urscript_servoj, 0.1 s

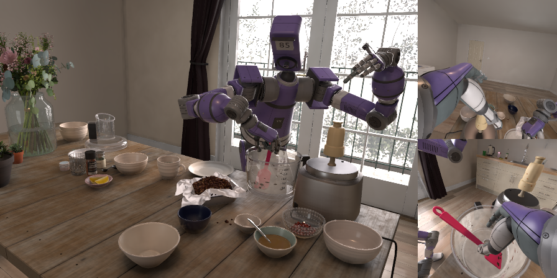R joints 92 66 -55 105 116 -73 -19, 443 -193 158, -35 22 -91, 52 86 1, 31, tips 15 14 124, 16 78 125, 6 43 75, -10 40 66. L joints 100 30 -17 106 -101 76 -135, 538 50 454, 3 -80 -59, -87 27 -41, 96, tips 15 12 123, 21 -106 124, 4 -106 125, -13 -107 122. Torso joints 341. Camera 1590 -619 539, -95 16 -28, 16 99 3
servoj([1.6129, 1.1559, -0.9643, 1.8305, 2.0187, -1.2762, -0.3276]) # right
rq_move(172) # right
set_thumb([0.015, 0.014, 0.124]) # right
set_index([0.016, 0.078, 0.125]) # right
set_middle([0.006, 0.043, 0.075]) # right
set_ring([-0.010, 0.040, 0.066]) # right
servoj([1.7417, 0.5202, -0.2977, 1.8429, -1.7648, 1.3191, -2.3600]) # left
rq_move(0) # left
set_thumb([0.015, 0.012, 0.123]) # left
set_index([0.021, -0.106, 0.124]) # left
set_middle([0.004, -0.106, 0.125]) # left
set_ring([-0.013, -0.107, 0.122]) # left
set_torso([0.341])

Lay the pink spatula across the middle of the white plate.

servoj([1.5735, 1.1608, -0.9724, 1.8405, 2.0034, -1.2412, -0.3481]) # right
rq_move(187) # right
set_thumb([0.015, 0.018, 0.124]) # right
set_index([0.016, 0.073, 0.125]) # right
set_ring([-0.010, 0.040, 0.065]) # right
